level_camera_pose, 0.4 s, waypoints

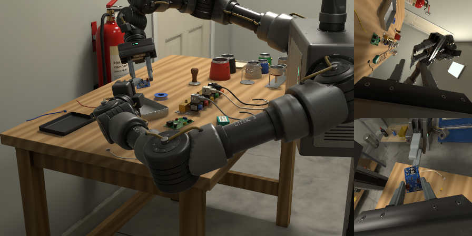R -107 424 1496, 18 70 -69, -98 17 -8, 39. L -115 437 1423, 26 -6 96, -17 -98 -2, 40. Base. Camera 634, 0 35 94, 100 1 0
R473606624518570431402517492039 L471609606526494596483402498040 B500500500

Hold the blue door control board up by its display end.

R473606624518570431402517492029 L474609617526494596483402498040
